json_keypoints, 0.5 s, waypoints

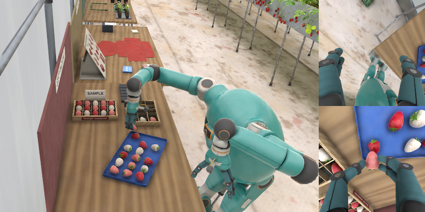R 495 -225 78, 0 0 -100, 58 81 0, 26, tips 0 -22 146, 12 21 146, -12 22 146. L 377 412 225, 0 0 -100, 59 -81 0, 126, tips 0 75 145, 12 -74 147, -12 -74 147. Camera 905 1157 1027, -32 -81 -50, -94 32 8
{"right": {"points": [495.5, -225.2, 198.0, 481.7, -244.1, 78.0, 508.8, -206.5, 77.9], "thumb": [0.0, -22.2, 145.5], "index": [11.5, 20.7, 146.4], "middle": [-11.5, 21.9, 146.5]}, "left": {"points": [376.5, 413.0, 345.3, 419.8, 353.6, 225.6, 333.2, 471.3, 225.0], "thumb": [0.0, 75.1, 145.4], "index": [11.5, -74.0, 146.6], "middle": [-11.5, -74.0, 146.6]}}

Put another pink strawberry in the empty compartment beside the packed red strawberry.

{"right": {"points": [456.1, -362.9, 200.9, 448.5, -376.8, 80.9, 462.4, -348.4, 80.9], "thumb": [0.0, -19.7, 144.8], "index": [11.5, 19.3, 145.9], "middle": [-11.5, 20.5, 146.3]}, "left": {"points": [376.4, 412.5, 345.7, 419.6, 353.3, 225.8, 333.1, 471.1, 225.6]}}
